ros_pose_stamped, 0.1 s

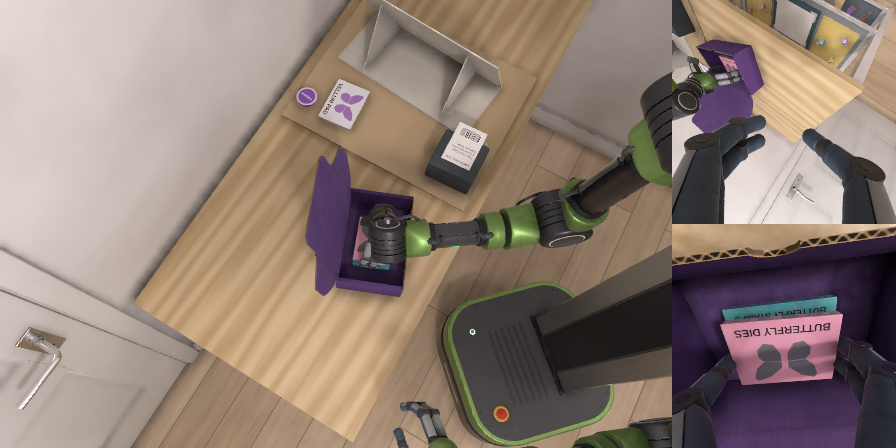R 470 -360 845, 14 -6 -99, 42 91 0, 105, tips 0 -60 146, 12 62 147, -12 61 147. L 534 57 1020, 25 -71 -66, 53 67 -52, 40, tips 0 29 146, 12 -28 146, -12 -28 146. Base. Camera 657 26 2144, -8 -32 -94, -97 26 0
right_pose: {position: {x: 0.4704, y: -0.3600, z: 0.8450}, orientation: {x: 0.215, y: 0.974, z: -0.017, w: 0.075}}
right_gripper: {position: 0.1047}
right_thumb: {thumb_x: 0.0000, thumb_y: -0.0605, thumb_z: 0.1456}
right_index: {index_x: 0.0115, index_y: 0.0616, index_z: 0.1466}
right_middle: {middle_x: -0.0115, middle_y: 0.0610, middle_z: 0.1468}
left_pose: {position: {x: 0.5340, y: 0.0567, z: 1.0199}, orientation: {x: 0.209, y: 0.887, z: -0.345, w: 0.223}}
left_gripper: {position: 0.0397}
left_thumb: {thumb_x: 0.0000, thumb_y: 0.0290, thumb_z: 0.1455}
left_index: {index_x: 0.0115, index_y: -0.0278, index_z: 0.1465}
left_middle: {middle_x: -0.0115, middle_y: -0.0277, middle_z: 0.1464}
base: {forward: 0.0000, left: 0.0000, turn_left: 0.000}

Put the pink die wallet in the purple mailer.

right_pose: {position: {x: 0.4703, y: -0.3600, z: 0.8335}, orientation: {x: 0.215, y: 0.974, z: -0.017, w: 0.076}}
right_gripper: {position: 0.0899}
right_thumb: {thumb_x: 0.0000, thumb_y: -0.0449, thumb_z: 0.1471}
right_index: {index_x: 0.0115, index_y: 0.0511, index_z: 0.1482}
right_middle: {middle_x: -0.0115, middle_y: 0.0437, middle_z: 0.1486}
left_pose: {position: {x: 0.5337, y: 0.0568, z: 1.0200}, orientation: {x: 0.210, y: 0.887, z: -0.345, w: 0.223}}
left_gripper: {position: 0.0403}
left_thumb: {thumb_x: 0.0000, thumb_y: 0.0295, thumb_z: 0.1453}
left_index: {index_x: 0.0115, index_y: -0.0272, index_z: 0.1464}
left_middle: {middle_x: -0.0115, middle_y: -0.0279, middle_z: 0.1464}
base: {forward: 0.0000, left: 0.0001, turn_left: 0.000}
